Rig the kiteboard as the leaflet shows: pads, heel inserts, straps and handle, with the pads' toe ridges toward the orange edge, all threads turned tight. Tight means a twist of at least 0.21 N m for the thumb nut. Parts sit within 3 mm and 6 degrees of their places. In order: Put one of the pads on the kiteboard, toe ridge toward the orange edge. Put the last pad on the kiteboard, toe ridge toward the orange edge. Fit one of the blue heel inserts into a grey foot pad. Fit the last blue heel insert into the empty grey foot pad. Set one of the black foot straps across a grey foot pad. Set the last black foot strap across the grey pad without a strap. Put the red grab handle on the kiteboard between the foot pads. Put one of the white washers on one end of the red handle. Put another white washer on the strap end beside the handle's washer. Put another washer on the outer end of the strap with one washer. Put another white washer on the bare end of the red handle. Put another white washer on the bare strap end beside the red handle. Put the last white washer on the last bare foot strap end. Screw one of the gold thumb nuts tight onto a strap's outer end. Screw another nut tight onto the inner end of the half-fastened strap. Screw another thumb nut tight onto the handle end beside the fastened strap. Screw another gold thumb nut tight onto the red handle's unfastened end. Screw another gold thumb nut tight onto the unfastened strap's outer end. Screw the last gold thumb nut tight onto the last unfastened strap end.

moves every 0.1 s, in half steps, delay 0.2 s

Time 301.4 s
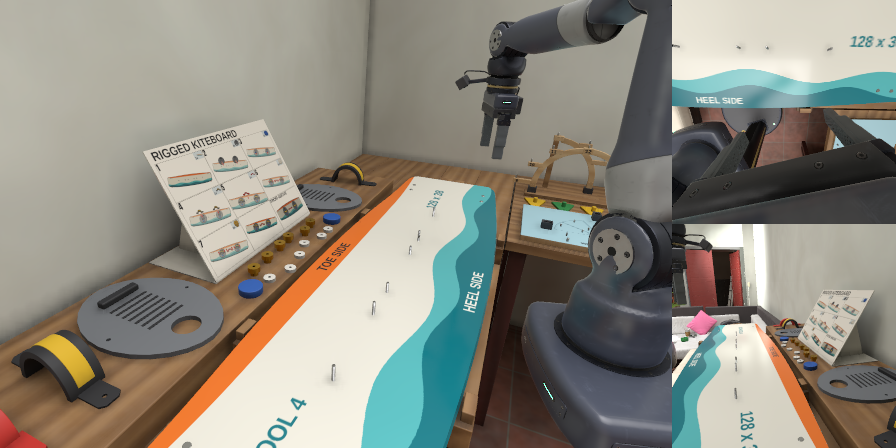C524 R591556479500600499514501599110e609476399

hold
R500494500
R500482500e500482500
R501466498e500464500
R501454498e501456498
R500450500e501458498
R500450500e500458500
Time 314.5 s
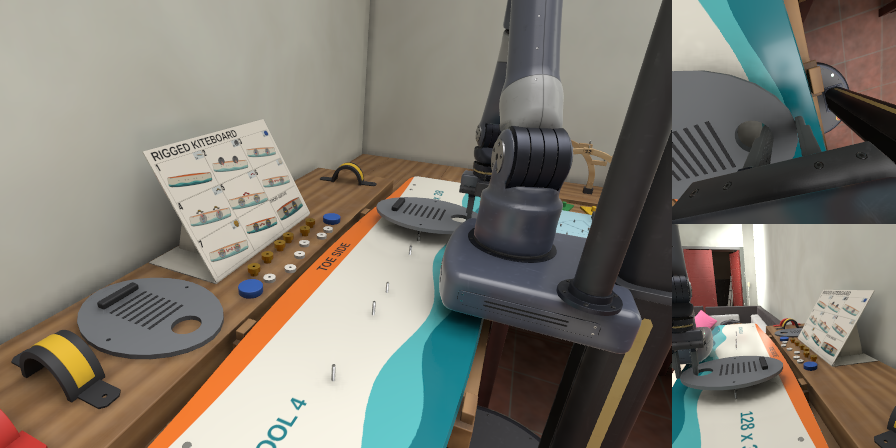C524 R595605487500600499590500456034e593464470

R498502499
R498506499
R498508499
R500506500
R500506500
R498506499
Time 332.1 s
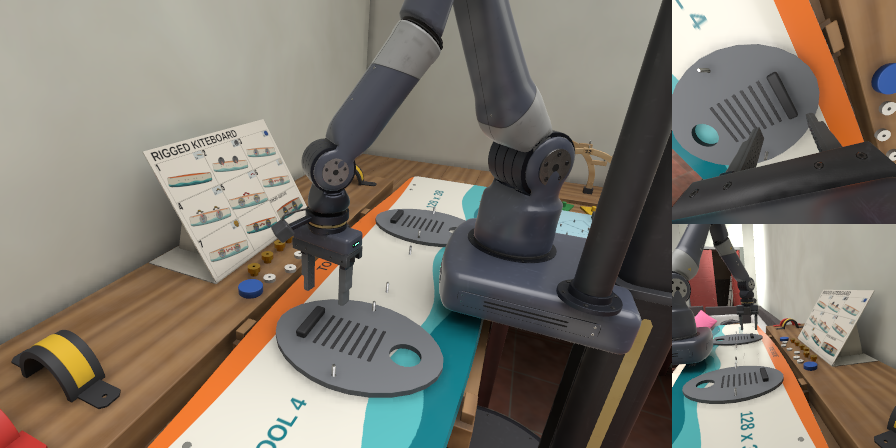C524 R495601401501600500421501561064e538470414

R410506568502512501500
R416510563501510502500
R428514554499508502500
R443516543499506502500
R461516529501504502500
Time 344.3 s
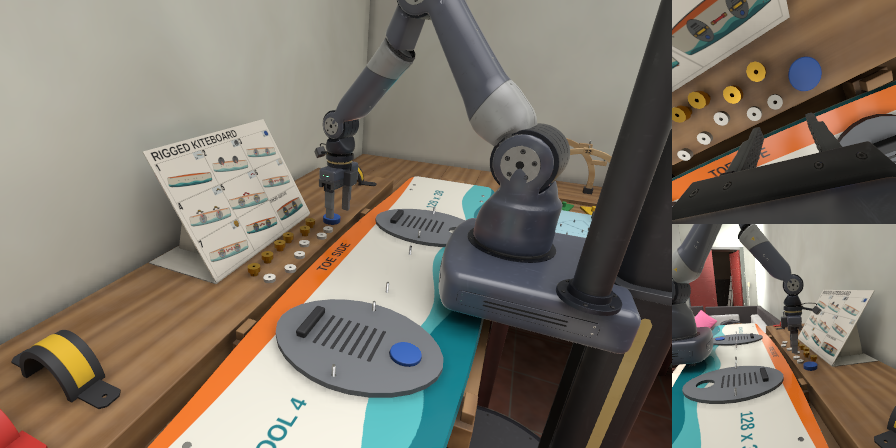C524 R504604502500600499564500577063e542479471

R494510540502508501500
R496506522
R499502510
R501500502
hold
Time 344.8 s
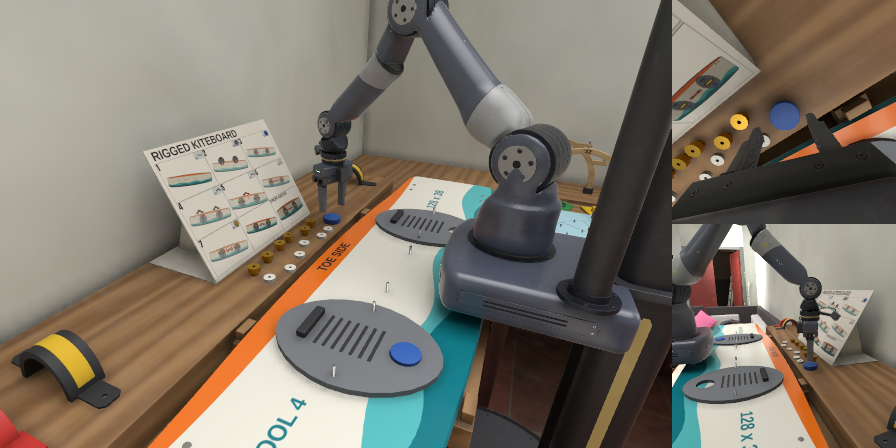C524 R502607515500600499571500571063e540484476

hold
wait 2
R501500498
R501500496
hold
R502498499
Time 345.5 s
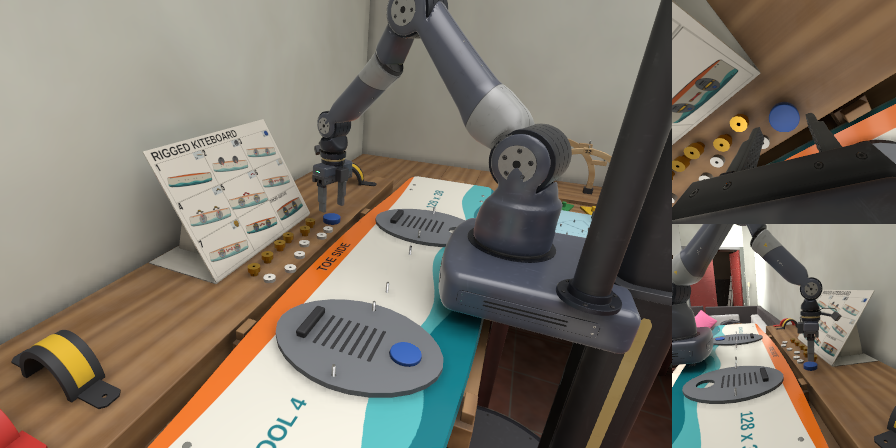C524 R502607515500600500571500571063e540484476

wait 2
R502510501
R502522501
R500526500
R500526500
R502522501
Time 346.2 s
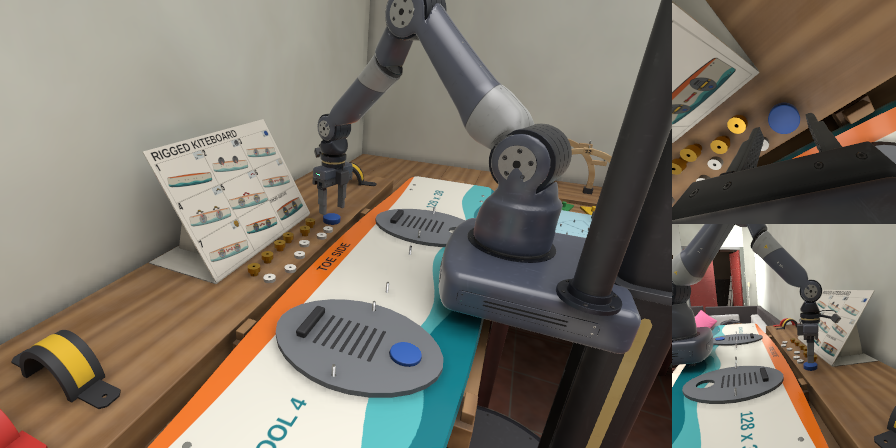C524 R502610515500600500571500571063e540486477

R502518501
hold
hold
R501498498500500500460
R501500498500500500460
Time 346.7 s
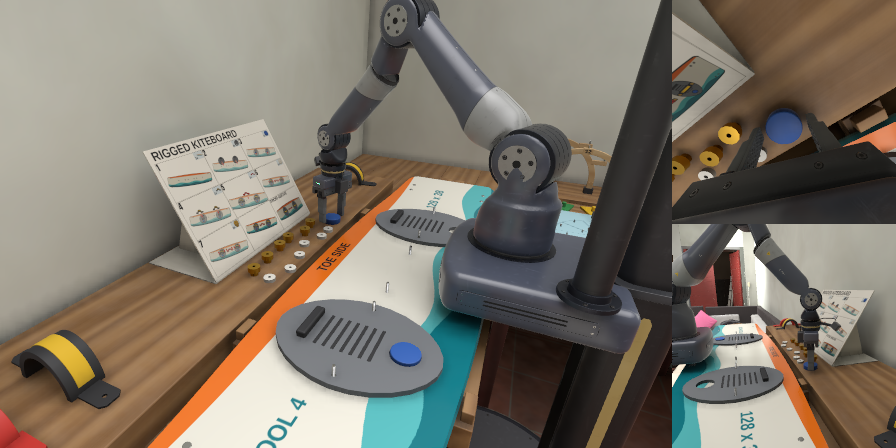C524 R502615515500600499571500571063e538489479

R502500499500500500460
R502498501500500500460
R502498501500500500490
R502498499500500500490
R502498499500500500490
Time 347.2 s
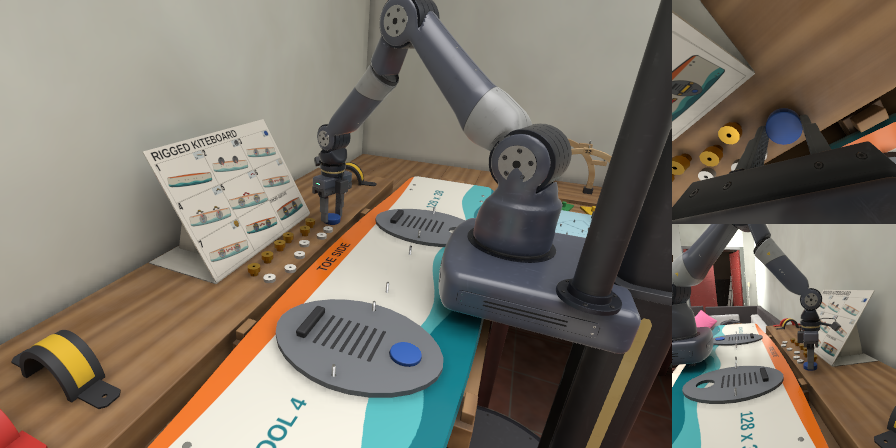C524 R502615515500600499571500571047e538489479

hold
hold
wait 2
R507480498500502500500
R520460495500506500500
R551452486500512500500
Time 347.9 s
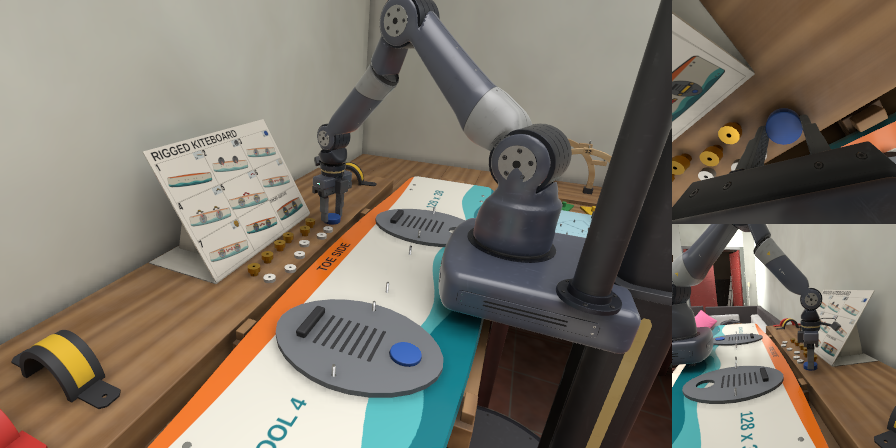C524 R502615515500600499571500571047e538489479

R580458479500518500500
R599468476500524500500
R608478474500528500500
R612484473501530498500
R617488472501530498500
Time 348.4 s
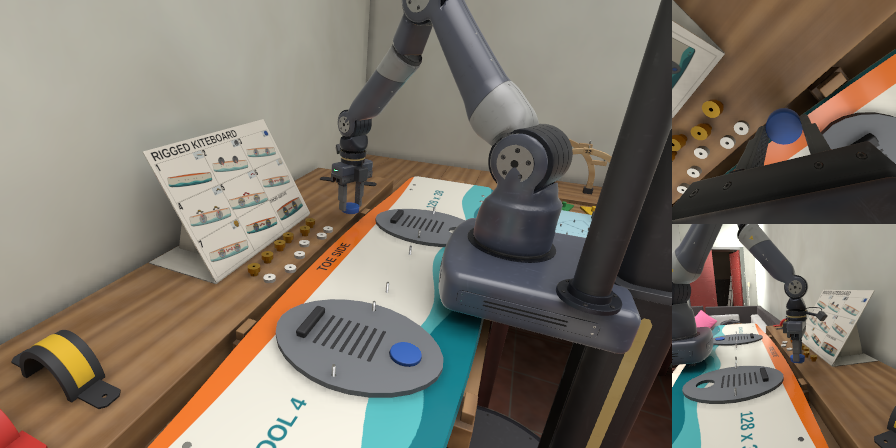C524 R517605511500600500580500560047e549477475

R617492472500532500500
R615496472498532499500
R615498472499530498500
R615500472501530498500
R612502473501530498500
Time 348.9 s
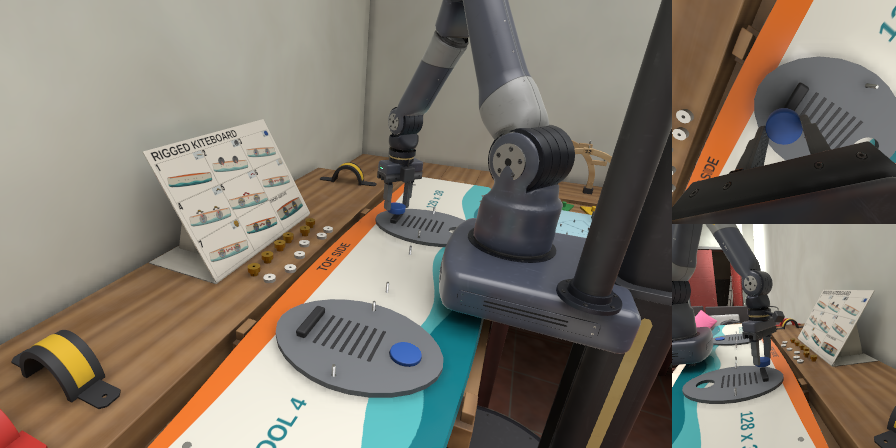C524 R551602504500600499595501532047e569467471

R608502474501526498500
R592504478501520498500
R575506482500516500500
R555506487498510499500
R539506492501506498500
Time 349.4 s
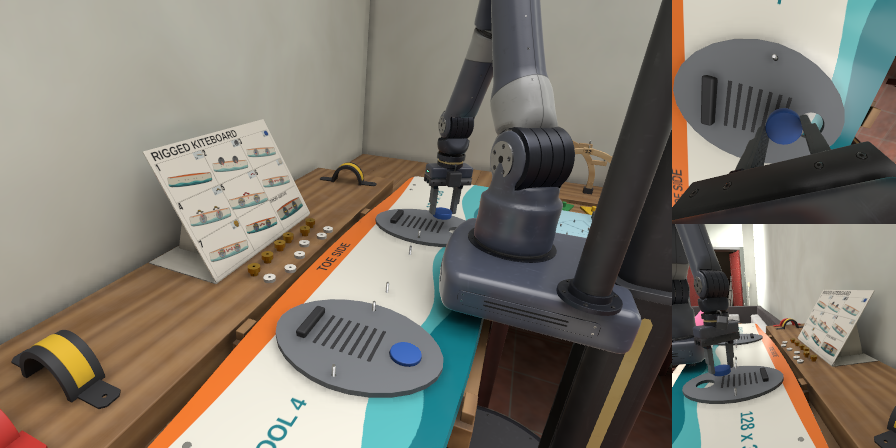C524 R577603498500600500599500510047e582464471

R522506495501502498500
R509506498
hold
hold
hold
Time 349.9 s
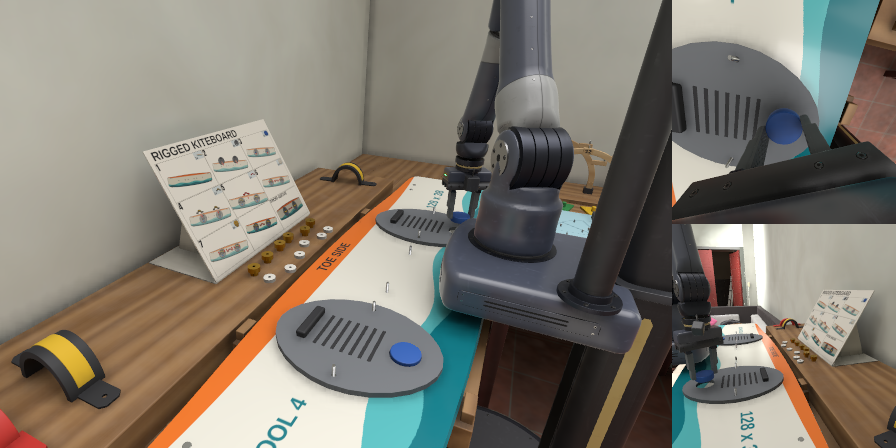C524 R586604496500600500600500505047e587465472

hold
hold
hold
R499500502
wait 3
R499500496
R498500493
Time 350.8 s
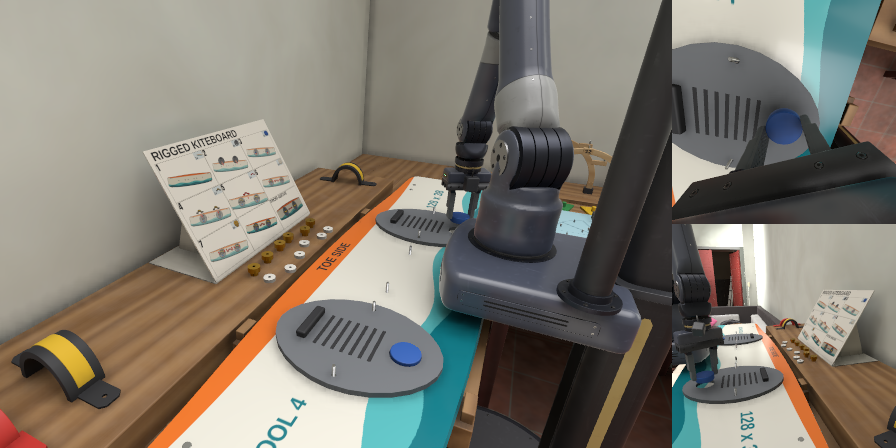C524 R586605496500600500600500505047e587465473

R496502491
R499502489
R499504489
R498504491
R498504491
